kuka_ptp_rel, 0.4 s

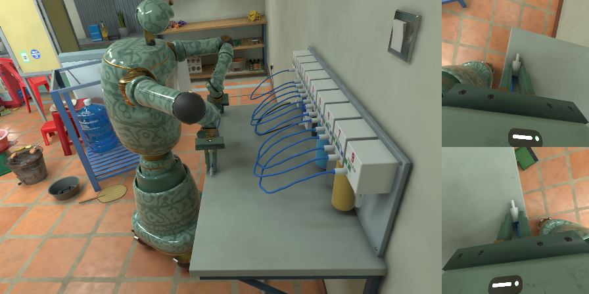R joints 109 47 -131 136 -150 113 -34, 337 -309 15, -1 -50 -86, -100 0 1, 14. L joints 104 26 -122 129 -140 115 -23, 338 209 15, 0 50 -86, 100 0 0, 15. Torso joints 236. Base. Camera 498 -1185 664, -11 84 -53, 99 6 -11

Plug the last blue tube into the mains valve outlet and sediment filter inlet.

R: PTP_REL {A1 1.12, A2 0.21, A3 0.30, A4 0.79, A5 0.74, A6 0.69, A7 -0.41}
R: GRIP(0.0)
L: PTP_REL {A1 0.84, A2 0.14, A3 0.46, A4 0.48, A5 0.72, A6 0.40, A7 -0.30}
L: GRIP(0.2)
